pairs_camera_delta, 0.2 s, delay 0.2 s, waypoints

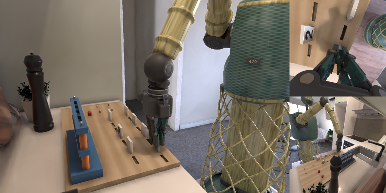R 39 136 646, 0 95 30, 92 -11 37, 7. Base. Camera 381, 0 -95 -30

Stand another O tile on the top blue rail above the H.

position x=+0 y=-5 z=-2 rotation rx=-0.4 ry=+0.5 rz=+0.0 grip=-7 | base forward=+0 left=+0 turn_left=+0.0
